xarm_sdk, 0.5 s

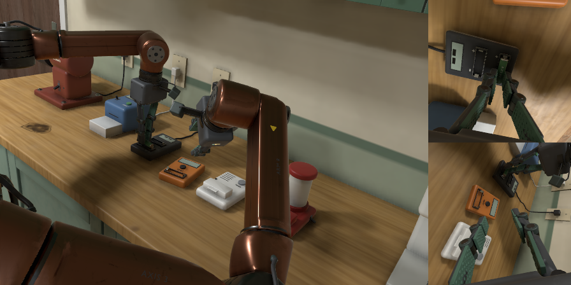R 644 -94 1066, 44 63 -64, 37 52 77, 49. L 705 157 960, 0 8 -100, -100 0 0, 13. Camera -8 -619 1468, 73 53 -44, 63 -77 11
right.set_servo_cartesian([644.0, -94.0, 1066.0, 129.9, 0.0, 144.8])
right.set_gripper_position(305)
left.set_servo_cartesian([705.2, 157.2, 959.9, -179.9, 4.6, -90.0])
left.set_gripper_position(77)

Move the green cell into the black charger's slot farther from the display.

right.set_servo_cartesian([644.3, -94.5, 1065.6, 129.9, 0.0, 144.8])
left.set_servo_cartesian([705.4, 159.5, 947.9, -179.9, -0.1, -90.1])
left.set_gripper_position(0)
